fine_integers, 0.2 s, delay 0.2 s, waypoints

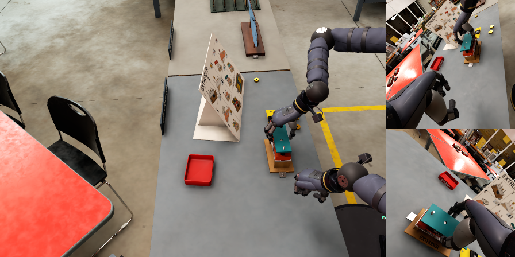R 477 8 947, 0 0 -100, 97 26 0, 54, tips 15 12 125, 24 83 126, 6 80 126, -10 40 66, -21 39 59. L 374 283 996, 0 0 -100, -82 57 0, 13, tips 18 -27 106, 17 -67 107, 6 -44 74, -10 -40 66, -22 -39 60. Base. Camera 488 973 1923, 23 -68 -70, -96 -25 -7
47735,829,94675,-19139,-24897,-18,5405,1536,1238,12454,2383,8265,12591,591,8021,12573,-986,4001,6619,-2136,3864,5925,37399,28279,99648,14593,-27771,-2,1323,1754,-2700,10626,1729,-6684,10739,620,-4363,7444,-1001,-4025,6649,-2162,-3912,5973,0,0,0

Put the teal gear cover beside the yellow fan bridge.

47735,829,94875,-19105,-24950,-20,5092,1536,1138,12454,2382,7396,12492,591,7934,12488,-991,4008,6635,-2112,3863,5926,37454,28228,99583,14594,-27771,-3,1266,1758,-2680,10635,1780,-6676,10754,587,-4391,7429,-1017,-4059,6614,-2094,-3908,5977,20,0,0
